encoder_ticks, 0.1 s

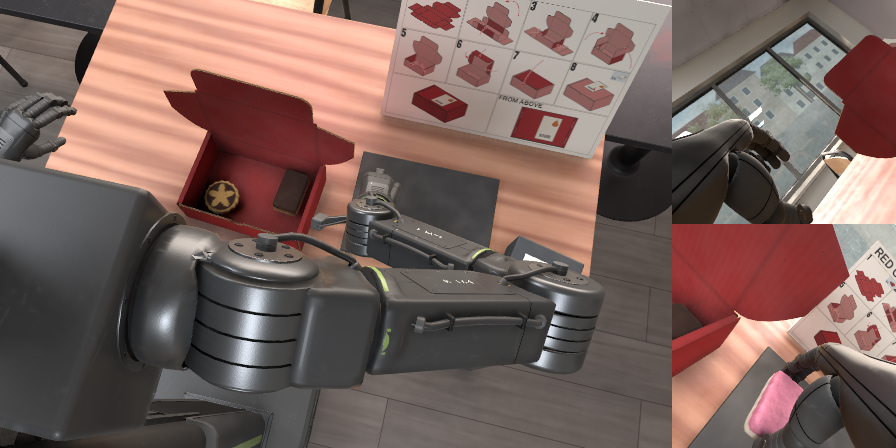R joints 29 63 -89 111 -10 -48 95, 357 -265 878, 0 -1 -100, 100 1 0, 63, tips 12 3 105, 20 79 107, 5 77 105, -8 36 47, -18 35 43. L joints -48 36 1 121 0 14 20, 331 231 1014, 66 -25 -70, -62 34 -71, 48, tips 13 -9 104, 17 -69 106, 3 -70 105, -10 -70 102, -23 -72 92. Torso joints 927. Base. Camera 25 -288 1812, 29 7 -95, 22 -98 -1
2372,2769,1039,3310,1931,1501,3134,63,12,3,105,20,79,107,5,77,105,-8,36,47,-18,35,43,1502,2454,2057,3424,2046,2211,2276,48,13,-9,104,17,-69,106,3,-70,105,-10,-70,102,-23,-72,92,927,0,0,2048

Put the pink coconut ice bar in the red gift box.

2392,2837,998,3380,1893,1623,2999,47,13,9,105,20,79,106,5,70,105,-9,36,47,-18,34,44,1502,2455,2057,3424,2046,2211,2276,48,13,-10,105,17,-69,106,3,-69,105,-10,-69,102,-23,-71,92,927,0,0,2048
